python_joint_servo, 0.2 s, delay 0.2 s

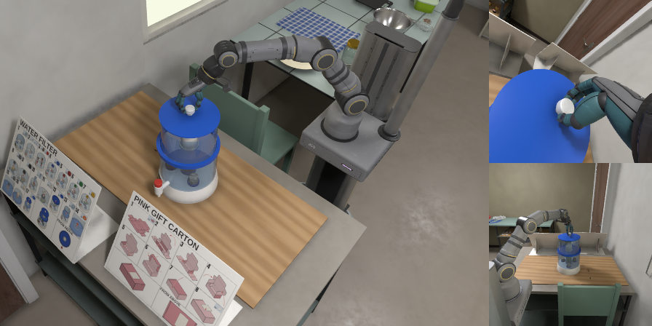R joints 38 34 2 58 0 50 -2, 541 -345 370, 0 0 -100, 82 -57 0, 24, tips 13 21 104, 21 58 105, 6 57 105. Torso joints 578. Base. Camera 1317 350 1317, -57 -34 -75, -61 78 11
arm.servo_j([0.669, 0.594, 0.034, 1.019, 0.001, 0.881, -0.039])
arm.gripper.move(0.024)
arm.move_thumb(0.013, 0.021, 0.104)
arm.move_index(0.021, 0.058, 0.105)
arm.move_middle(0.006, 0.057, 0.105)
torso.move(0.578)
base.move(0.000, 0.000, 0.000)

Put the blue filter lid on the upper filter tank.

arm.servo_j([0.679, 0.581, 0.042, 1.087, 0.018, 0.820, -0.045])
arm.gripper.move(0.009)
arm.move_thumb(0.015, 0.043, 0.096)
arm.move_index(0.019, 0.046, 0.101)
arm.move_middle(0.005, 0.047, 0.101)
